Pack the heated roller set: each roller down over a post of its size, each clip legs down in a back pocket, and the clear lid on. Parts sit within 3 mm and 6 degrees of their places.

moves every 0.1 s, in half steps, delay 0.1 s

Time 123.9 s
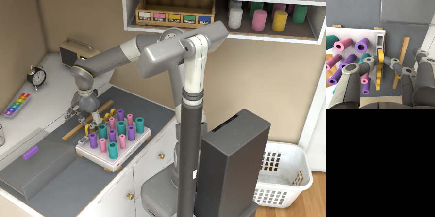C539 R419766554495600504417494555009t500484675i530595676m500516677r470595676e513656528

hold
hold
R505502496500500503500
R508504496501498506500
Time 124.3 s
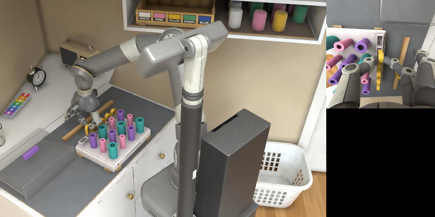C539 R419766554495600503417494555009t500484675i530595676m500516677r470595676e512656528

R507506498
R504508498
R501510498
R502512497
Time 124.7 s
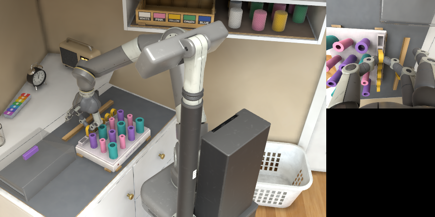C539 R419768554493600503417492555009t500484675i530595676m500516677r470595676e514656529

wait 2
R501500498
hold
R503502500
R501508498
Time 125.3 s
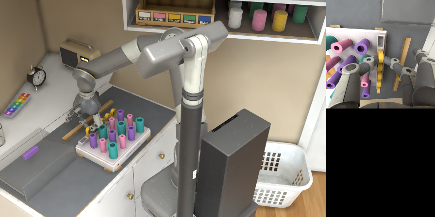C539 R419769554493600503417492555009t500484675i530595676m500516677r470595676e513656529

R502516497t500506498m500492497
R502516497t500502499m500497499
R501510498t500499500m500501500
Rt500498500m500502500
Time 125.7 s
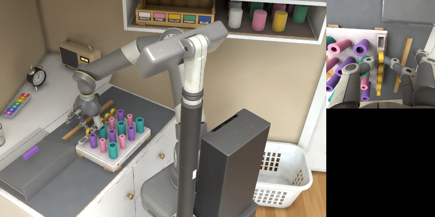C539 R419772553493600503417492555010t500483675i530595676m500517678r470595676e513657530

Rt500497500m500502500
Rt500498500
R504498498
R504482498t500499500i500502499m500499500r500502499
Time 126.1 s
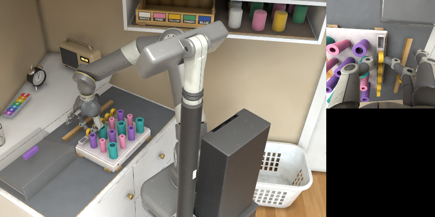C539 R419772554493600503417492555014t500481675i530595676m500519678r470595676e513657530

R502464504502498501500m500499500
R499458524503486500500t500498500i500514493m500501500r500514493
R499462549505470496500t500495500i500520489m500504500r500520489
R499482564509448494500i500519488r500519488e489536542
